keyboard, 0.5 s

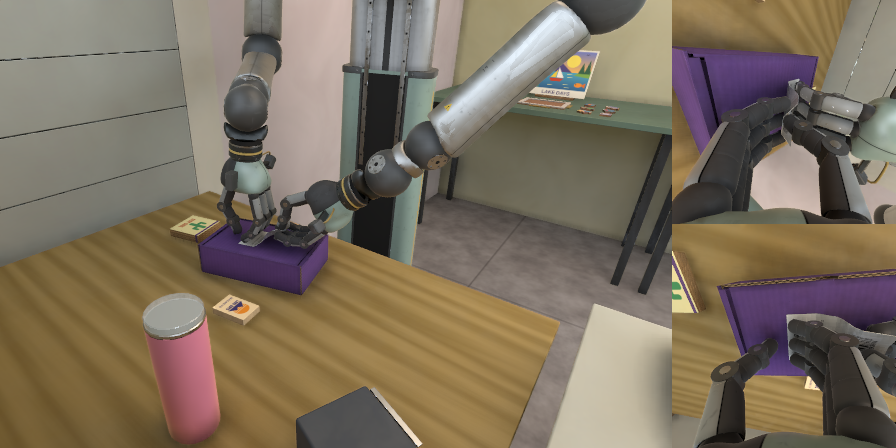R -172 387 742, -9 100 0, 94 8 -34, 12, tips 0 -16 145, 23 14 146, 0 13 146, -23 13 146. L -88 371 713, -76 59 27, -55 -81 19, 0, tips 0 8 144, 23 -2 144, 0 -6 147, -23 -2 144. Base. Camera 464, 1 45 89, 100 -2 0

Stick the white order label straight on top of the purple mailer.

R> z5 index 0 1 0 middle 0 2 1 ring 0 2 0 L> a2 w1 k3 l8 z5 thumb 0 6 1 index 0 -5 0 middle 0 -7 1 ring 0 -5 0
